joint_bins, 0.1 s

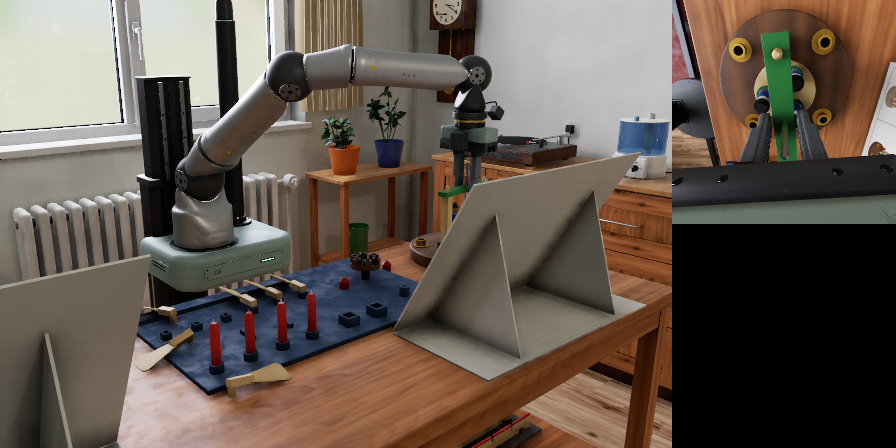R joints -7 48 54 63 -37 86 -41, 558 347 162, -1 -1 -100, 100 9 -1, 26. Torso joints 436. Base. Camera 1387 -678 431, -75 61 -26, 63 77 -1

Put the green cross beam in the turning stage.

128 128 128 128 128 128 128 75 128 128 128 128
